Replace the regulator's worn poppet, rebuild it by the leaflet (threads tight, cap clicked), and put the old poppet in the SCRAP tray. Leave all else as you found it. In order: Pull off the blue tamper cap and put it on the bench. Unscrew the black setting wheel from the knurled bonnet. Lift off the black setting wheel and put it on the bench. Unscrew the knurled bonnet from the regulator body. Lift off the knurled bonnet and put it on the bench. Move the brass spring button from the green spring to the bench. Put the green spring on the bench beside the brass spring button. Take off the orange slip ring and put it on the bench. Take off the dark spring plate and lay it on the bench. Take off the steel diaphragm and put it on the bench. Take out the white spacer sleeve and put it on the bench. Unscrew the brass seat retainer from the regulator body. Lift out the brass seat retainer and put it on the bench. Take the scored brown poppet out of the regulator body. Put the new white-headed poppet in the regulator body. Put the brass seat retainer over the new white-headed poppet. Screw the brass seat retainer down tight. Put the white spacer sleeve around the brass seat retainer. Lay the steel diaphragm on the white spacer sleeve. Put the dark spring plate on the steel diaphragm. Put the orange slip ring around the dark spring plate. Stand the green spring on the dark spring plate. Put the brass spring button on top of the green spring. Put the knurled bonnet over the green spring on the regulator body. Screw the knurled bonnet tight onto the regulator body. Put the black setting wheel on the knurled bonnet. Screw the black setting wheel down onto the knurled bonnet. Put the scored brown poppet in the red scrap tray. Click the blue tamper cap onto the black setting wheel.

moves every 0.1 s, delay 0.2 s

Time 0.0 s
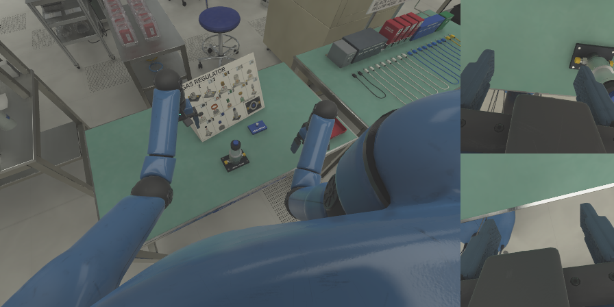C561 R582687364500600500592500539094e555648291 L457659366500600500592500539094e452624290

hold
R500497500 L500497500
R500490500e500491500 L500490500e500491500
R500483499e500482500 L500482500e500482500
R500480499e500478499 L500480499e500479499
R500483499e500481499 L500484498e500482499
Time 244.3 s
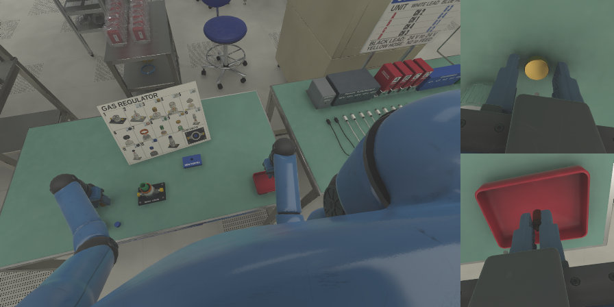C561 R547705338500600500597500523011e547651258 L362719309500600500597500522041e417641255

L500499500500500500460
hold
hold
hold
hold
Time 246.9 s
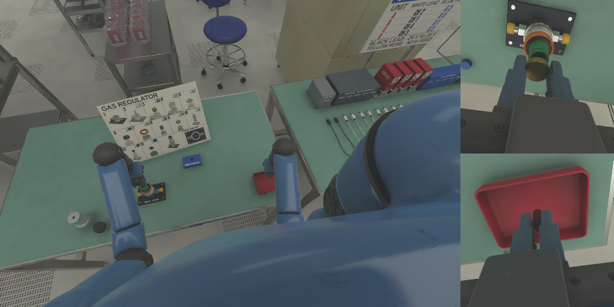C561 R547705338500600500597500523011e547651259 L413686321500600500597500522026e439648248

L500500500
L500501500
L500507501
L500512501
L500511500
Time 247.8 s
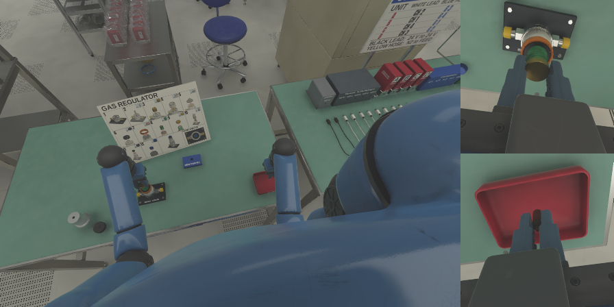C561 R547705338500600500597500523011e547651258 L413691321500600500597500522026e439649247

hold
L500501500500500500512
hold
hold
hold
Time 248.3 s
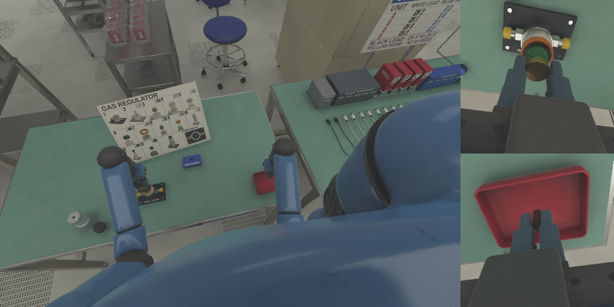C561 R547705338500600500597500523011e547651259 L413691321500600500597500522032e439649247

L500498500
L500493500
L498488499500500500532
L491485495
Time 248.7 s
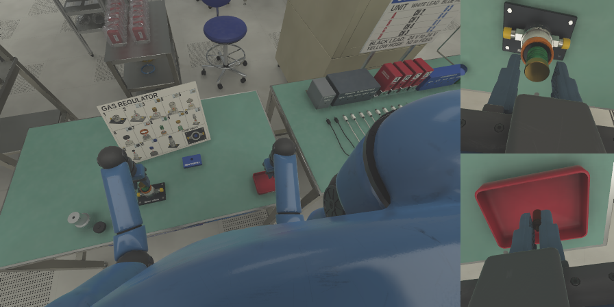C561 R547705338500600500597500523011e547651259 L413689321500600501597500522045e439649247

L481486491
L470491485
L463497481
L459500480
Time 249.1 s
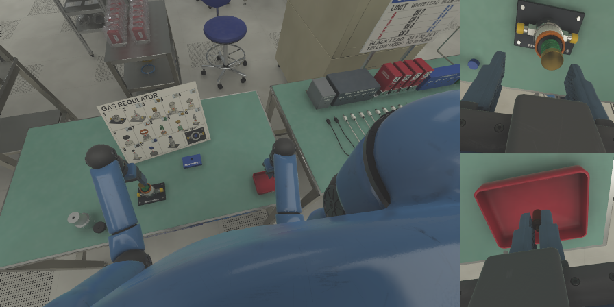C561 R547705338499600500597501523011e546651258 L405684317500600501597500522070e437648247

L458500479
L458499479
L458501480
L458506480
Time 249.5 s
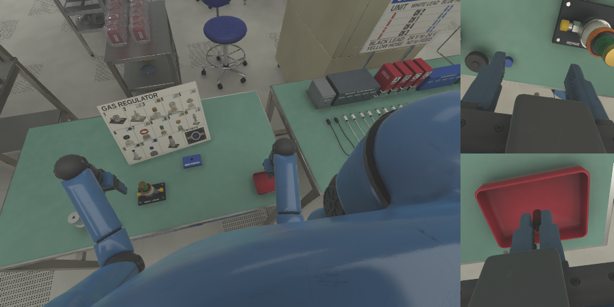C561 R547705338500600500597501523011e547651259 L387684308501600501597499522070e432648246

L459511479
L458516479
L458518479
L460514480
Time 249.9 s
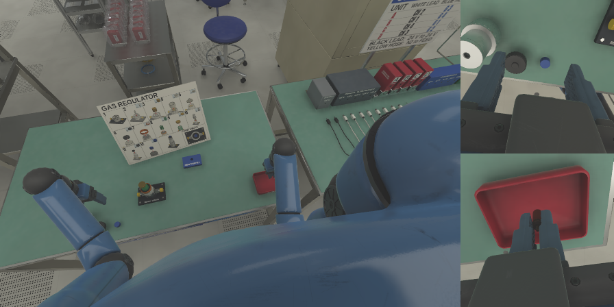C561 R547705338500600500597501523011e547651259 L366690297501600500597499522070e425647245

L464509482
L473505487
L483501492
L492499496
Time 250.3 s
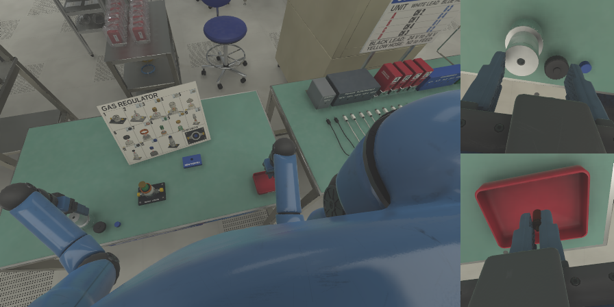C561 R548705338500600500597500523011e547651259 L353694291501600501597499522070e418644245

hold
hold
hold
hold
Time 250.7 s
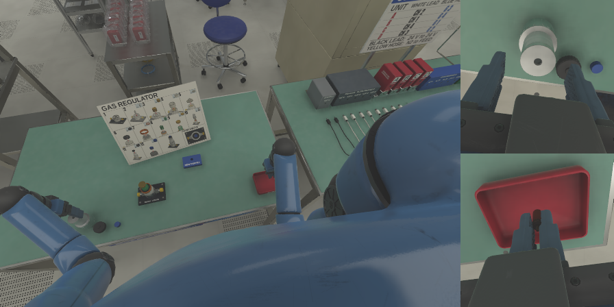C561 R547705338500600500597500523011e547651259 L351694290500600500597500522070e417644245

R500500500 L500501500
R500501500e500495499 Le501496500
Re500490499 Le501490500
Re500486499 Le501486500
Re500485499 L501500500e501486500
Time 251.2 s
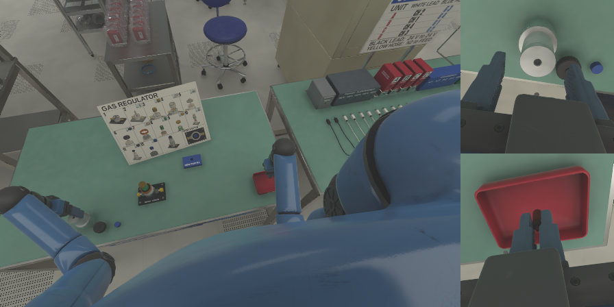C561 R547707338500600500597500523011e547651258 L351695290500600500597500522070e417643245

R500499500e500486499 Le501486500
Re500489499 L500499500e501489500
R500499500 Le500494500
hold
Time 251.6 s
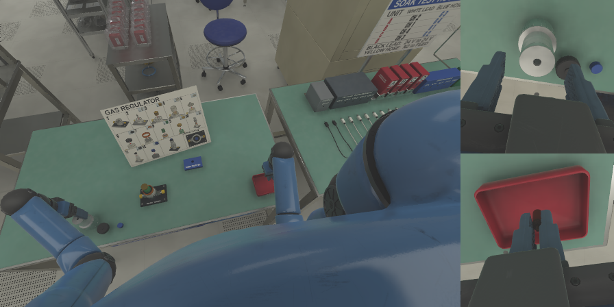C561 R547713338500600500597500523011e547651259 L351701290500600500597500522070e417644245

hold
L500502500
L500512500
L501524500
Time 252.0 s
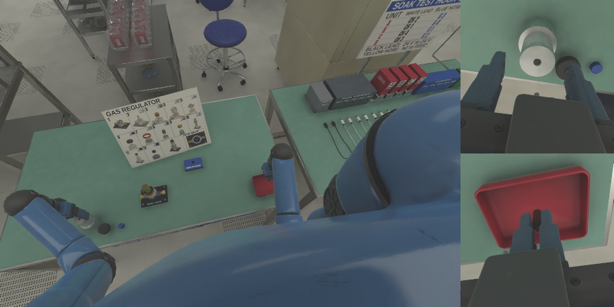C561 R547714338500600500597500523011e547651258 L351703290500600500597500522070e417644245

L500534500
L500538500
L500532500
L500521500
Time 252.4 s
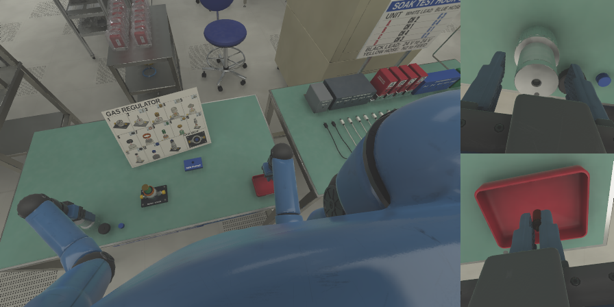C561 R547714338500600500597500523011e547651259 L351717290500600500597500522070e416643246

L500510500
hold
hold
L500500500500500500460
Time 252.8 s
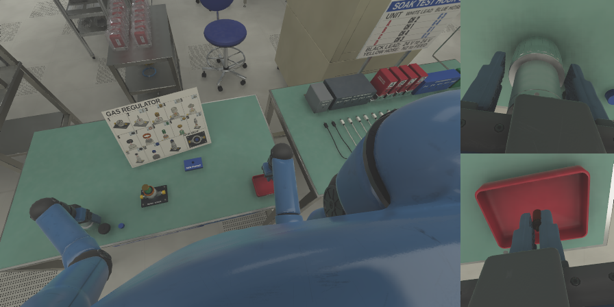C561 R547714338500600500597500523011e547651258 L351723290500600500597500522070e415643247

L500500500499500500460
L500499500500500500460
L500500500500500500500
L500500500500500500460
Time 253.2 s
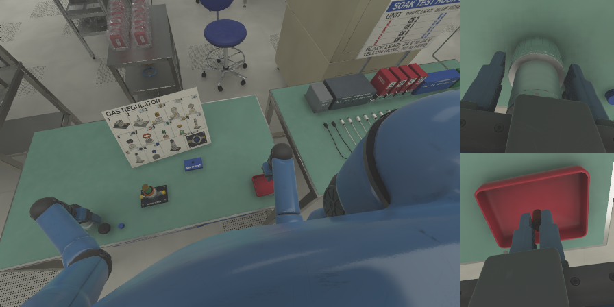C561 R547714338500600500597500523011e547651258 L351723290500600500597500522062e415643247

L500500500500500500490
L500499500500500500490
L500494500500497500490
L500488500500495500500
L501481500500493500500
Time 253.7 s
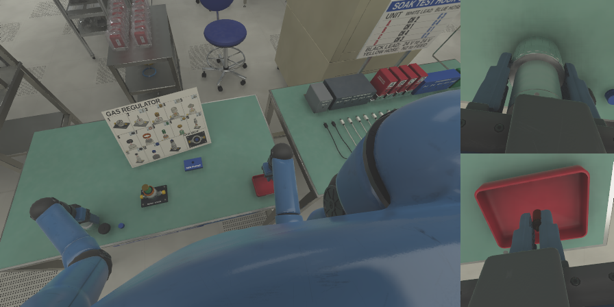C561 R547714338500600500597500523011e547651258 L351722290500600500597500523057e415643247

L502476501500491500500
L509475504500489500500
L519476509500487500500
L529477514500487500500
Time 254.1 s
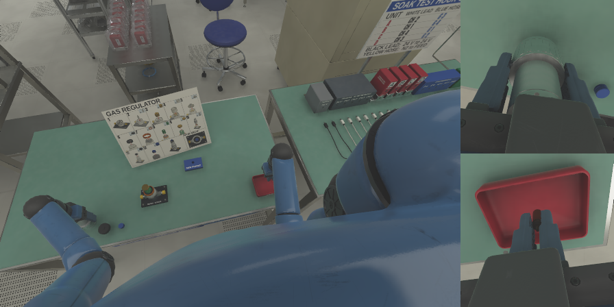C561 R547714338500600500597500523011e547651259 L352714291500600500594500535057e418644246

L537476518500487500500
L541476520500486500500
L542476521500486499500
L543476521500487499500
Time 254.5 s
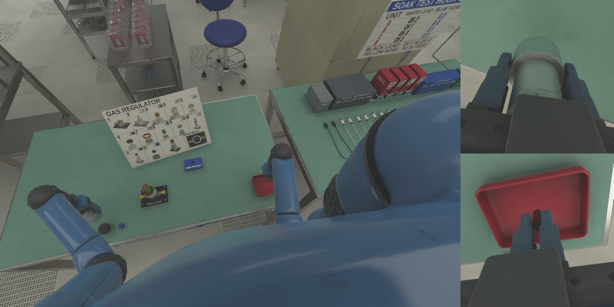C561 R547714338500600500597500523011e547651258 L365703297499600500585501553057e427647244

L542476521500487499500
L542477520500487499500
L542479521500487499500
L542486521500486499500
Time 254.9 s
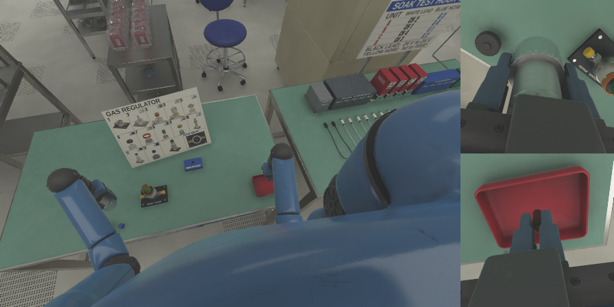C561 R547714338500600500597500523011e547651258 L384693307499600500572501570057e433648244

L542493521500486500500
L540497520500487500500
L536499518500487499500
L527500513501488499500
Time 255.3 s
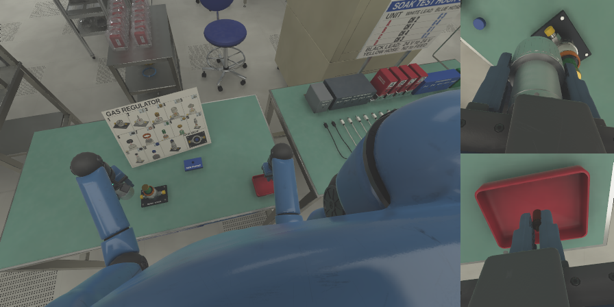C561 R547714338500600500597500523011e547651258 L402688316499600500556501583057e437648247

L517499508501490500500
L508499504500494500500
hold
hold
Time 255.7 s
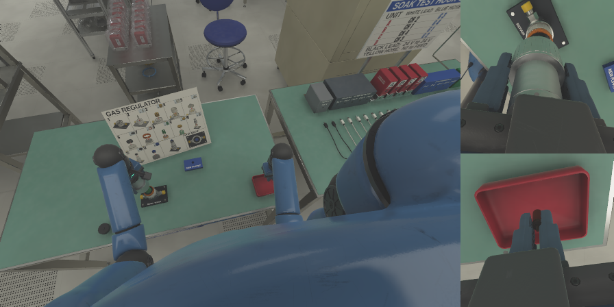C561 R547714338500600500597500523011e547651258 L413688321499600500541500591057e439648248

L499507500
L499517500501500499500
L500526500
L500531499500500500500
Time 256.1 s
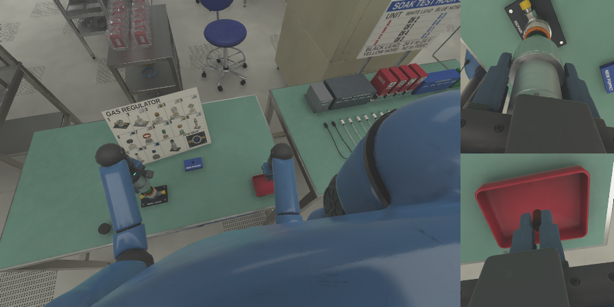C561 R547714338500600500597500523011e547651258 L413690321500600500540500591057e439649247

L500531499
L500529500
L500522500
L500515500
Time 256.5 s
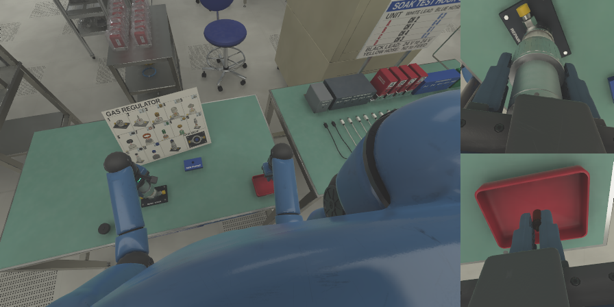C561 R547714338500600500597500523011e547651258 L413704321500600500540500592057e440649246

L500510500
L500505500
L500502500
hold
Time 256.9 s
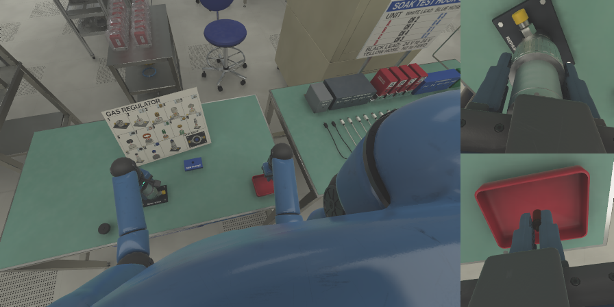C561 R547714338500600500597500523011e547651258 L413710321500600500540500591058e440649246

hold
L499502500500523500500
L499502500500546500500
L499502500500554500500
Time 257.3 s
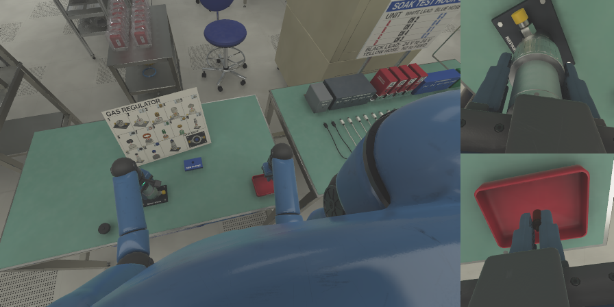C561 R547714338500600500597500523011e547651259 L413710321500600500545500589057e440649246

L500502500500555500500
L500502500500554500500
L500502500501554500500
L500501500501555500500
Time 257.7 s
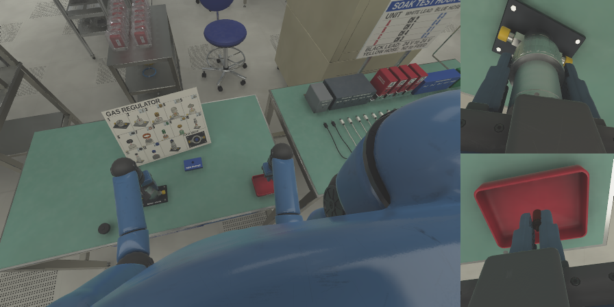C561 R547714338500600500597501523011e546651259 L413710321500600500596500529057e440649246

L500501500500555500500
L500501500500555500500
L500501500500555500500
L500501500500555500500
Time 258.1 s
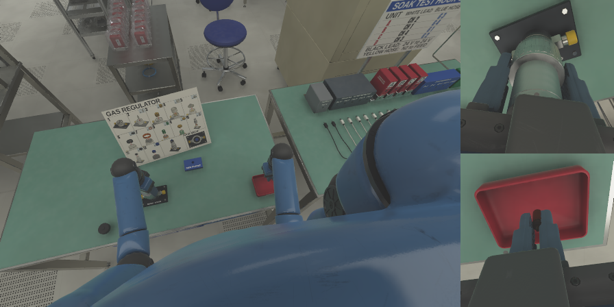C561 R547714338500600500597500523011e547651259 L413710321500600500586500450057e440649246

L500501500500554500500
L500501500500555500500
L500501500500555500500
L500501500500555500500
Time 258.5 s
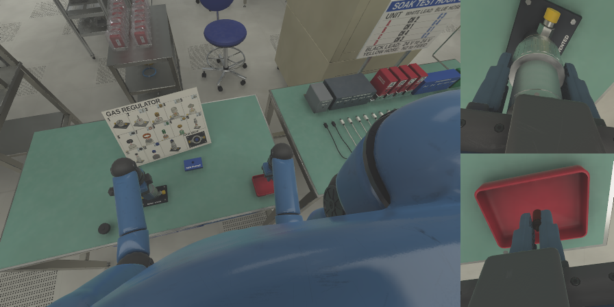C561 R547714338500600500597500523011e547651259 L413710321500600500522500402057e440649246

L500501500500555500500
L500501500500555500500
L500501500500551500500
L500501500500531500500
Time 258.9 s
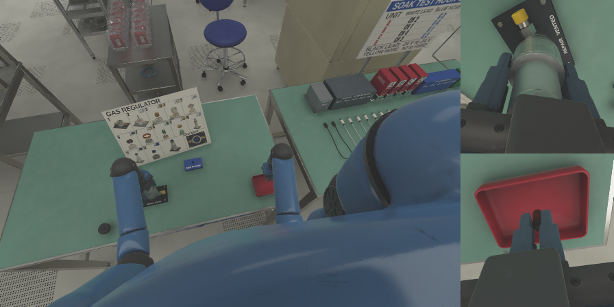C561 R547714338500600500597500523011e547651259 L413710321500600500442500418057e440649246

L500501500500511500500
hold
hold
L500500500
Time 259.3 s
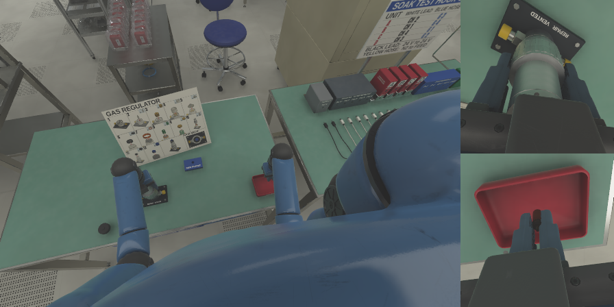C561 R547714338500600500597500523011e547651259 L413710321500600500416500446057e440649246

hold
hold
hold
L500499500
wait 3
L500499500500500500510
L500500500
hold
hold
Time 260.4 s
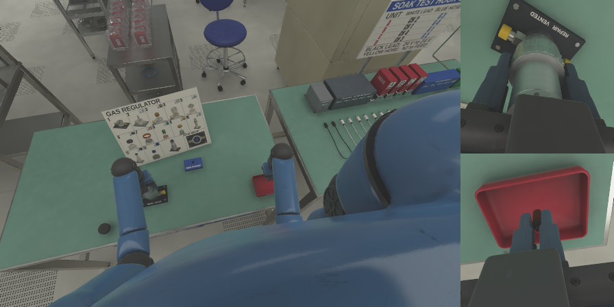C561 R547714338500600500597500523011e547651259 L413710321500600500416500446067e440649246

hold
L500500500500486500500
L500501499500463500500
L499501499500449500500
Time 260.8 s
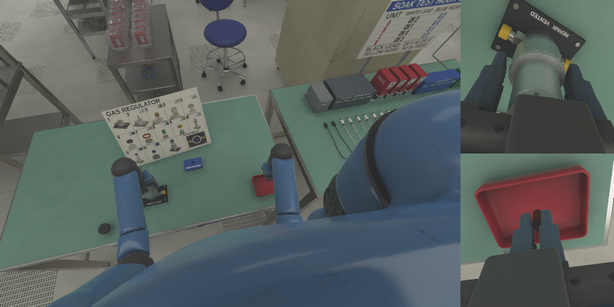C561 R547714338500600500597500523011e547651258 L413710321500600500421500439067e440649246

L500500499500446500500
L500499500500446500500
L500500500500446500500
L500500500500446500500
